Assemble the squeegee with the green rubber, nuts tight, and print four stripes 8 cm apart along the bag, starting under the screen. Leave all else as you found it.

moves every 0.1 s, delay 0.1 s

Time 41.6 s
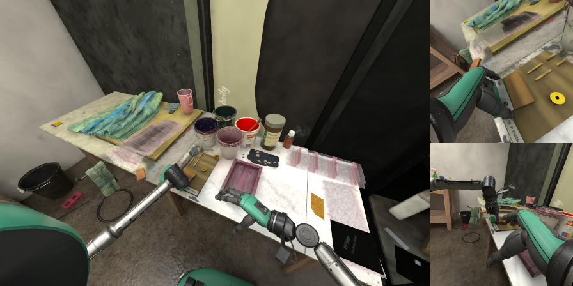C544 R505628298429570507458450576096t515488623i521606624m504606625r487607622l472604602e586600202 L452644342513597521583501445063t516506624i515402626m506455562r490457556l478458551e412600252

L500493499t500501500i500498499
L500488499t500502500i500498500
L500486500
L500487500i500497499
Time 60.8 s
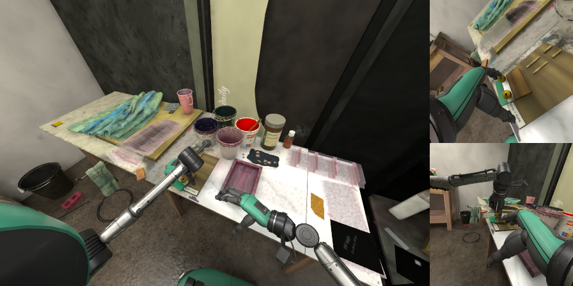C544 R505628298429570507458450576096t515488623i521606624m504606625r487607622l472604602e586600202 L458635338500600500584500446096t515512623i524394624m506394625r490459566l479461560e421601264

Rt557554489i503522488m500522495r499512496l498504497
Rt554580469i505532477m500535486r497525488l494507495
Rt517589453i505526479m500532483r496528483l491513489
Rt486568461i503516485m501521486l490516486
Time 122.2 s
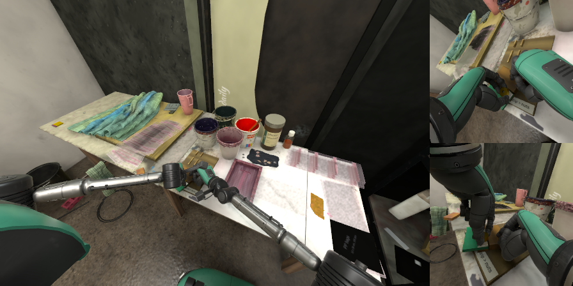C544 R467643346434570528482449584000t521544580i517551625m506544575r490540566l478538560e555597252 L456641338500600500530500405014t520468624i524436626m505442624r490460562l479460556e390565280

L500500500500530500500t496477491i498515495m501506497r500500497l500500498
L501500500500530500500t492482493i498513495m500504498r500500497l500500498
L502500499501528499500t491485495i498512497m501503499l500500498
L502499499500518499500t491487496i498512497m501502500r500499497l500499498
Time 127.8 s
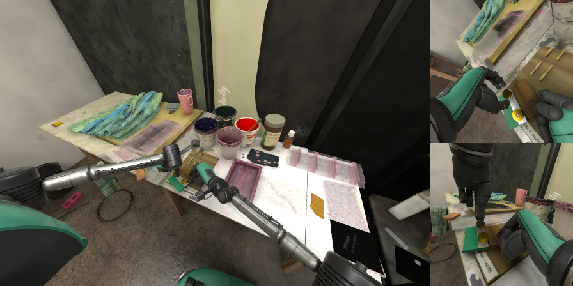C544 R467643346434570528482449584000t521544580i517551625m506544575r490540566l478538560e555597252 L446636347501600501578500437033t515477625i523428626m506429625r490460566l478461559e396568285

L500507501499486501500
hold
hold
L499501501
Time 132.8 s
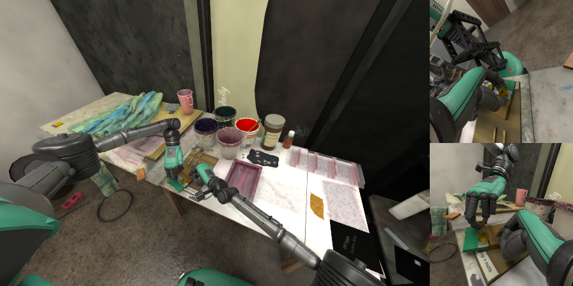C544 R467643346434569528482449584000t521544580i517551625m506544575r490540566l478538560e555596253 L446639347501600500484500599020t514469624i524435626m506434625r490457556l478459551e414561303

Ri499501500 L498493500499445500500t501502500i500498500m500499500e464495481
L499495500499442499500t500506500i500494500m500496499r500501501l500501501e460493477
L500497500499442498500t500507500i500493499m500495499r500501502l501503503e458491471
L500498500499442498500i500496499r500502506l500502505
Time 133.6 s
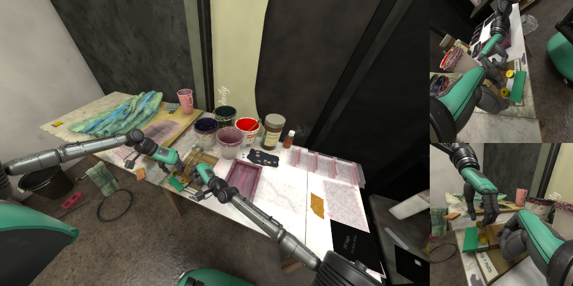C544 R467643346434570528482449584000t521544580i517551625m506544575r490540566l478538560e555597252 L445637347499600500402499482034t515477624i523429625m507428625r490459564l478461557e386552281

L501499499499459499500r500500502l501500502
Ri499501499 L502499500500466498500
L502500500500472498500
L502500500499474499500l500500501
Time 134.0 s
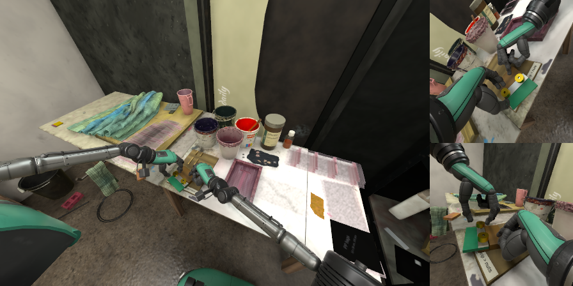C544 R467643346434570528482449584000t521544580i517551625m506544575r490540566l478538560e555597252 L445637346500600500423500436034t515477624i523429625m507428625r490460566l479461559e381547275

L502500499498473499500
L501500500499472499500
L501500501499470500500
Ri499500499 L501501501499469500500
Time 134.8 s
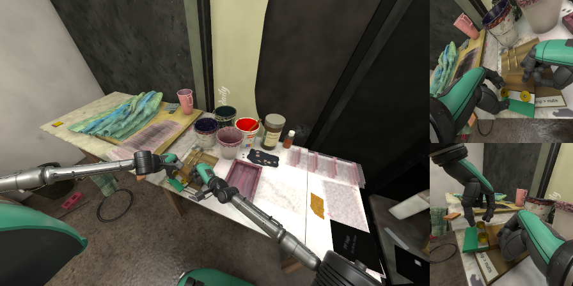C544 R467643346434570528482449584000t521544580i517551625m506544575r490540566l478538560e555597252 L446637346501600499514499401034t515477624i523429625m507428625r490459566l479461559e384555277

L500502503499443500500
L500505502498443500500e536537524
L500506502498451501500e535529522
L501503501499472501500
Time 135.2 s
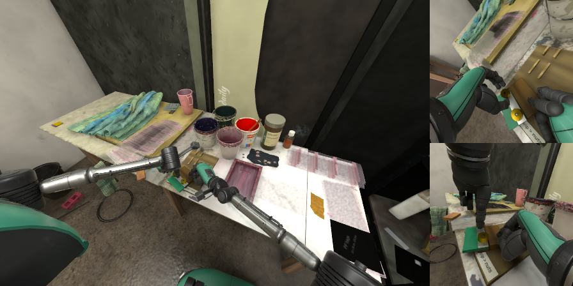C544 R467643346434569528482449584000t521544580i517551625m506544575r490540566l478538560e555597252 L446638347501600501580499439034t515477624i523429625m507428625r490460566l479461559e397569286

L501501501499491501500
L500501500
hold
hold
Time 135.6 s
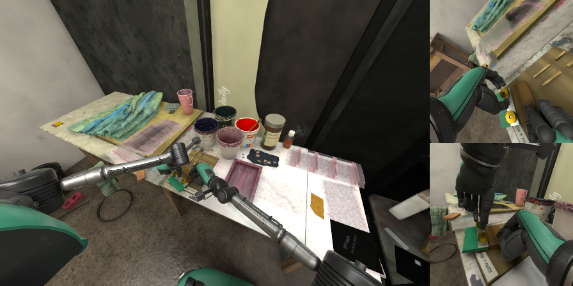C544 R467643346434570528482449584000t521544580i517551625m506544575r490540566l478538560e555597252 L446638347500600500584500446034t515477624i523429625m507428625r490459566l479461559e399571287

L499503501500499500500i500502500m500501501
L499505501500498500500t500494501i500505500m500506501
L499505501499501500500t500491500m500510500
L500502501499508500500t500496500i500505500m500506500
L500501500500527500500t500495500i500505500m500505500
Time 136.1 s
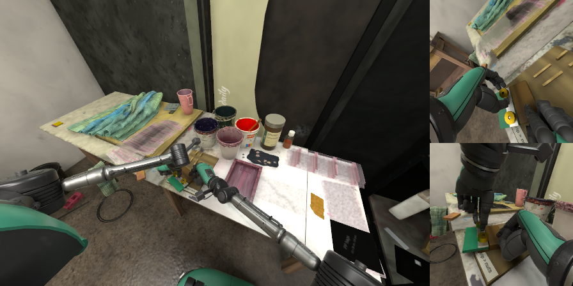C544 R467643346434569528482449584000t521544580i517551625m506544575r490540566l478538560e555597252 L446639347500600500584500445022t515472625i523433625m507435625r490459566l479461559e399571286

L499501499501545500500t500497499i500501499m500502499
L499500499501554500500t500491498i500503499m500504498r500500498l500500498
L500500499501556500500t501484495i499506498m499507497r500500497
L500500499501557500500t501480493i499510497m499510496l501500497
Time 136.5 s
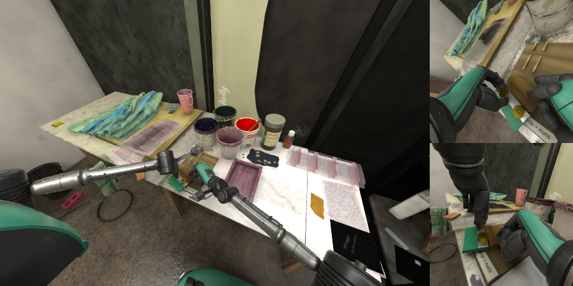C544 R467643346434570528482449584000t521544580i517551625m506544575r490540566l478538560e555597252 L446640347500600499535500406019t516470624i524435625m506436625r490459565l479461558e387559279

L500500499501555499500t500480493r500500497
L499500499501546499500i498512496m500512495r500500497l501499498
Ri499501500 L499500499501536499500l500500498
L499500500501530499500r500500497l500500498
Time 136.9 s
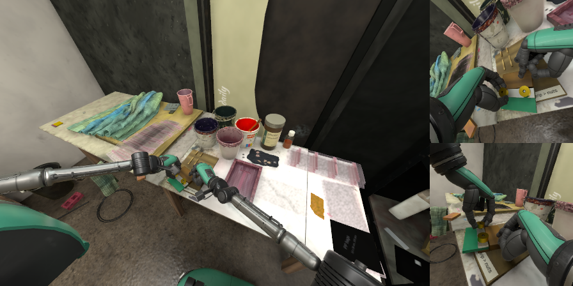C544 R467643346434569528482449584000t521544580i517550625m506544575r490540566l478538560e555597252 L446640346499600499465499406016t516468624i524436625m506437625r490460562l479460556e382550274

L499500501500529499500l500500498
L499499501500527500500
L499500502501526500500r500499497l500499498
L498500502501526500500
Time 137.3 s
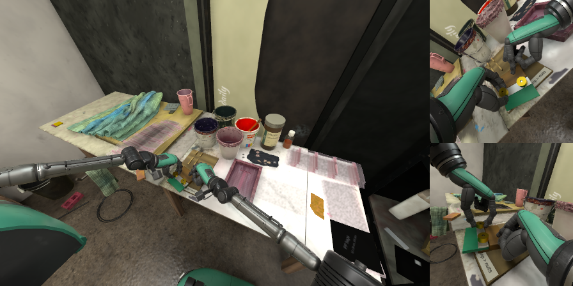C544 R467643346434569528482449584000t521544580i517550625m506544575r490540566l478538560e555597252 L445640346499600499431499428017t516468624i523436625m506437625r491460559l479460553e382549275

L498500502500527500500e505502508
L498500502500531500500r499499499l500499499
L498500502500537500500
L498500502501543500500
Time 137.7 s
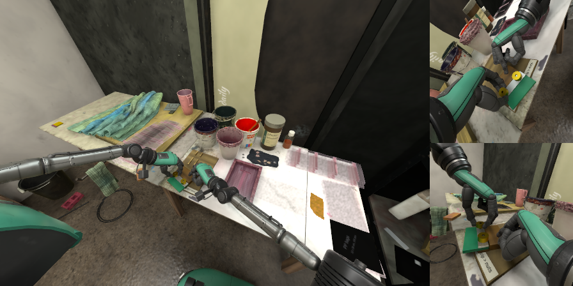C544 R467643346434569528482449584000t521544580i517551625m506544575r490540566l478538560e555596253 L445640346500600500407500463016t516468624i523436625m506437625r490458557l478459552e385552279

L498500502501549500500r500499499
L498501503500554500500
L498501503500556501500e537517534
L498501503500557501500
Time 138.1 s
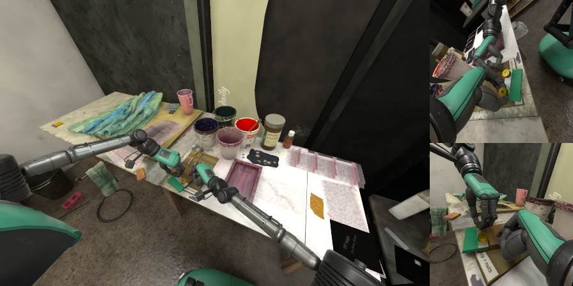C544 R467643347434570528482449584000t521544580i517551625m506544575r490540566l478538560e555596253 L446640347501600500406501533016t516467624i523436625m506437625r490458556l478458551e396560290

L498501503500557501500
L499501502500556502500e541502529
L499501502501556502500
L498501502501550502500
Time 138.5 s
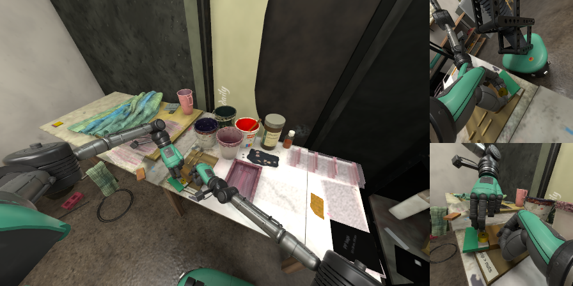C544 R467643346434570528482449584000t521544580i517551625m506544575r490540566l478538560e555597252 L446639347501600500458500591016t515467624i523436625m506436625r490457556l478458551e412562302

L498501502500530501500
L498501502499511501500
hold
hold
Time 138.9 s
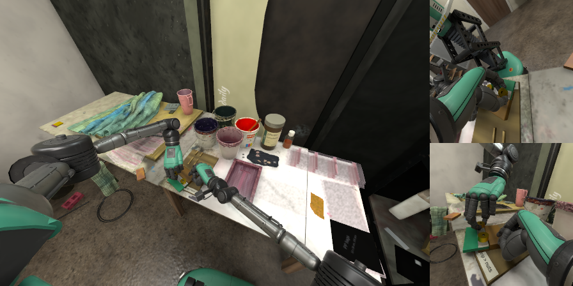C544 R467643346434569528482449584000t521544580i517551625m506544575r490540566l478538560e555597252 L446639347501600500494500600016t514468624i523437625m506436625r490457556l478458551e416562304

L498501502500501501500t501488496i499507498m500508497
L498500502500498501500t500497499i500502499m500502499
Ri500499499 L498496502500479500500t500501500i500499500m500499500e488496496
L498492501500457500500t501501500i500499500m500499500e474495488
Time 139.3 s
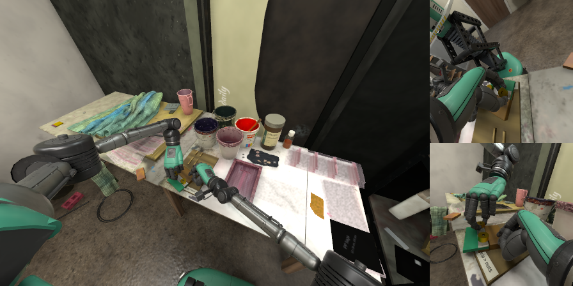C544 R467643346434569528482449584000t521544580i517551625m506544575r490540566l478538560e555597252 L446639347500600500491500600018t513469624i523436625m506435625r490457556l478458551e414561303

L498492501499445500500t501502500i500498500m500499500e465495480
L499494500499442499500t501503500i500498500m500500499e460494475
L500496500499442498500t500507500i500494500m500497499r500501502l500501501
L500497500499442498500i500494501m500496499r500503503l500502504
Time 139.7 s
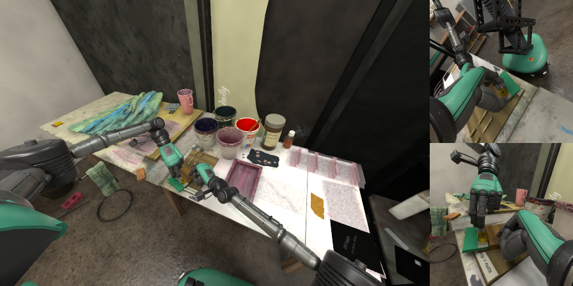C544 R467643346434570528482449584000t521544580i517551625m506544575r490540566l478538560e555597252 L445637347499600500424499565024t514471624i524433625m506432626r490458556l478458551e399559294

L500499499499442499500t501505500i500496500r500502506l500501503
L501499499499443499500t501503501i500499500m500499500r500501504l501501505
L501499499499448498500r500500503l501501504
L501499499500454498500r500500502l501501504
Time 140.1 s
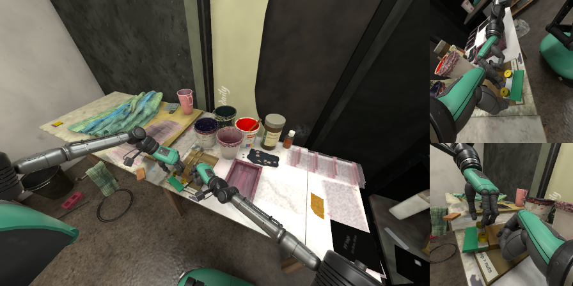C544 R467643346434570528482449584000t521544580i517551625m506544575r490540566l478538560e555597252 L445637347499600500400499490034t515477624i524429625m506428625r490460562l478460556e386552281

L502499499500459499500r500500502l500500502
L502499499499466499500r500500502l500500502
L502499500499471498500r500500502
L501500500499473499500r500500502
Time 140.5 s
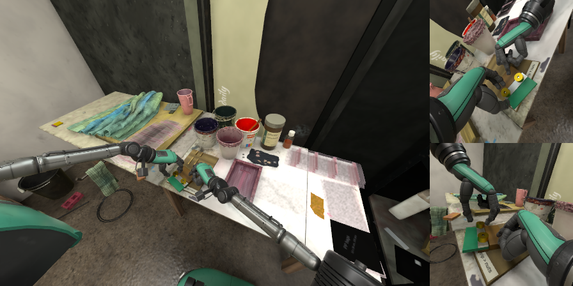C544 R467643346434570528482449584000t521544580i517551625m506544575r490540566l478538560e555597252 L445637346499600499420499440034t515478625i524429625m506428625r490460564l479461559e382547275

L502501499499474499500
L501501499499473500500
L501500500500470500500
Ri499500499 L501500502500469500500
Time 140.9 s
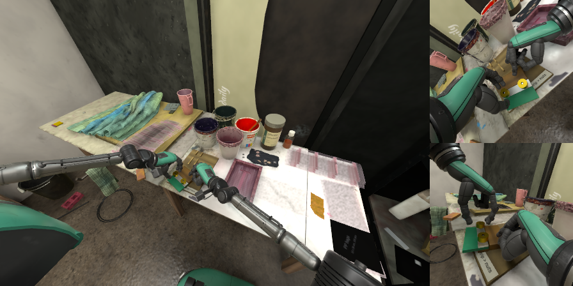C544 R467643346434570528482449584000t521544580i517551625m506544575r490540566l478538560e555597252 L445637346500600499449499414034t515478625i524429625m506428625r490460566l479461560e381547274

L501500502500465500500
L500500502499455500500e509522507
L501500502499447500500
L500502502499443500500
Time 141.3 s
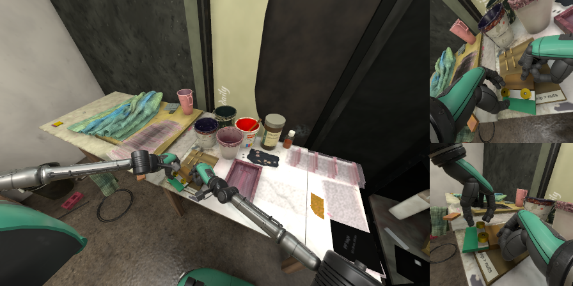C544 R467643347434570528482449584000t521544580i517551625m506544575r490540566l478538560e555596252 L446637346500600500504500400034t515478625i524429625m506428625r490460566l479461560e384555277

L500503503499443500500
L500505503499443500500e536537523
L501505502498451501500
L501503500498472501500
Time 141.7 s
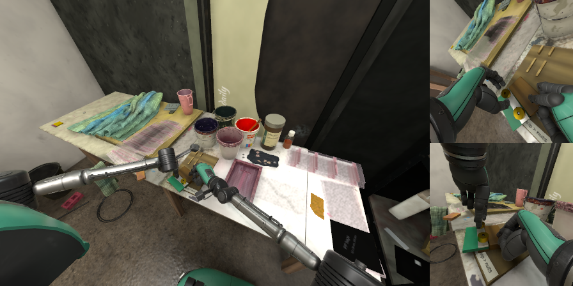C544 R467643347434570528482449584000t521544580i517551625m506544575r490540566l478538560e555596252 L446638347501600501575500434034t515478625i524429625m506428625r490460566l479461560e397570285

hold
hold
L500501501
L500502501t500495500i500504500m500505500
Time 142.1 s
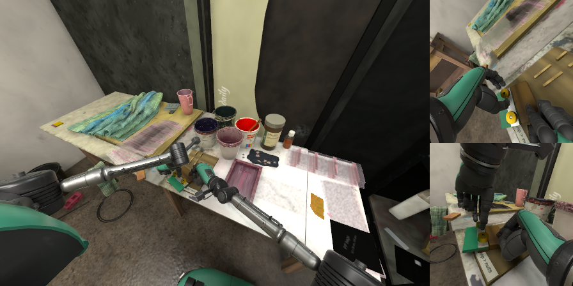C544 R467643347434570528482449584000t521544580i517551625m506544575r490540566l478538560e555596253 L446638347500600500584500446034t515478625i524429625m506428625r490460566l479461560e399571286

L500504501500499500500t500494500i500509500m500510500
L500506501i500510500m500505500
L501504501500502500500t500495500i500504500m500505500
L501502500500513500500t500495500i500503500m500503500
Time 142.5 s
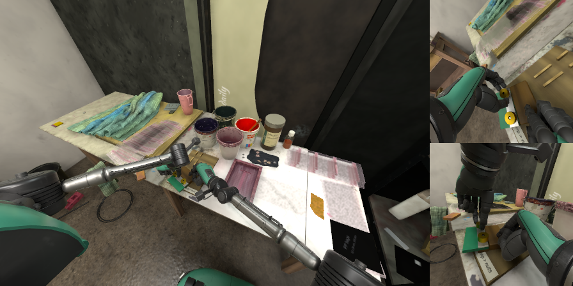C544 R467643347434570528482449584000t521544580i517551625m506544575r490540566l478538560e555596252 L446639347500600500585500447022t515473625i524436625m506436625r490460566l479461560e400572286

L500501499500533500500t501495498i500502499m500503499l500500499
L499501499500549500500t501490496i499506498m500506497r500500497l501500497
L500501498501555500500t501484494i499509497m500508496
L500500498501556500500t500481494i498510497m500509496r500500497
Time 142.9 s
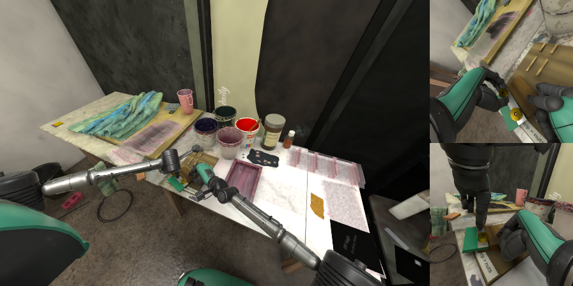C544 R467643347434570528482449584000t521544580i517551625m506544575r490540566l478538560e555596252 L446640347500600499548500412019t516470624i524437625m506437625r490460564l479461558e389562280

L500500498501557500500t500480493i498511496m500510496r500500497l501500497
L500500499501553499500t500481494i498512496
L500500499500543499500t500482494r500500497
L500500500500534499500r500500497l500500498
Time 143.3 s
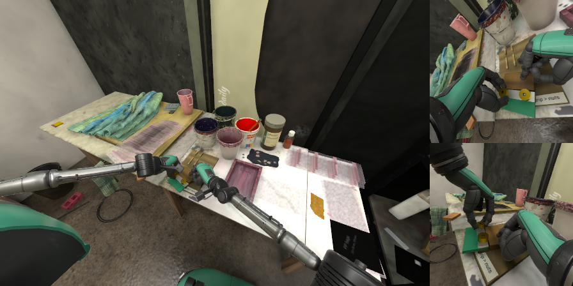C544 R467643346434570528482449584000t521544580i517550625m506544575r490540566l478538560e555596252 L446640347499600500474499404017t516469623i524437625m506437625r490460561l480461555e382551274

L500500500501530499500
Ri499501500 L499500500501528500500
L499500501501527500500r500499498l500499498
L498500502500526500500
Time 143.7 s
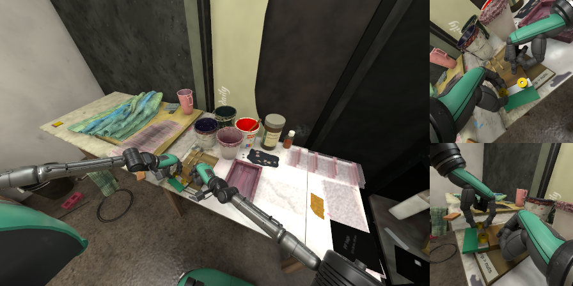C544 R467643346434569528482449584000t521544580i517550625m506544575r490540566l478538560e555596252 L446640346499600500436499424017t516469624i524437625m507437625r491460559l479461553e382549275

L498500502500526500500e504499508
Ri499501500 L498500502500528500500r499499499l500499499
L498501502500534501500
L498501502500540500500
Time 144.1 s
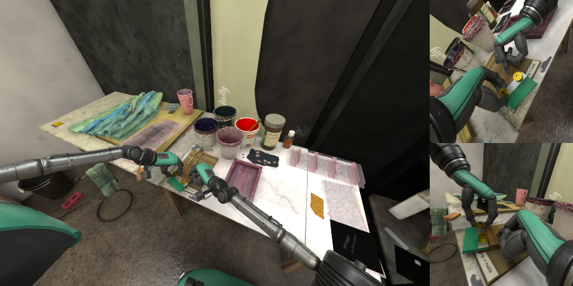C544 R467643346434569528482449584000t521544580i517551625m506544575r490540566l478538560e555596252 L445640346499600500414499449017t516469624i524437625m507437625r490459557l479460552e383550277

L498501502500546500500r500498499l500499500
L498501503500552500500
L498501503500556501500
L498501503500557501500
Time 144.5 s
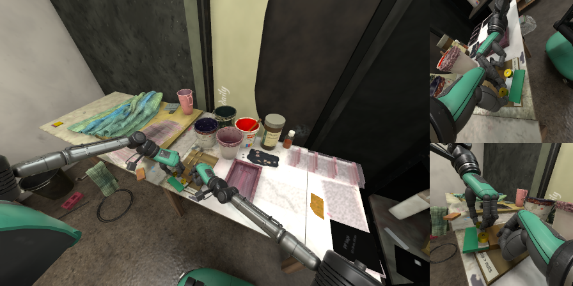C544 R467643346434570528482449584000t521544580i517551625m506544575r490540566l478538560e555597252 L446640347500600500402500522017t516468623i524437625m507437625r490457556l478458551e394559289

L498501503500556501500
L498502503500556501500e542504531
L498502503500557501500
L498501503501557502500
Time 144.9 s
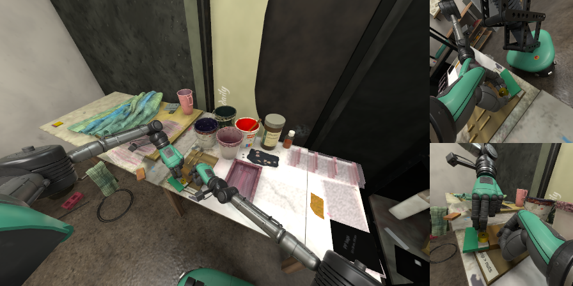C544 R467643346434570528482449584000t521544580i517551625m506544575r490540566l478538560e555597252 L446640347501600500448500585017t516468623i524437625m507436625r490457556l478458551e410562301

L498501503500543502500e524497514
L498501502500521502500
hold
hold
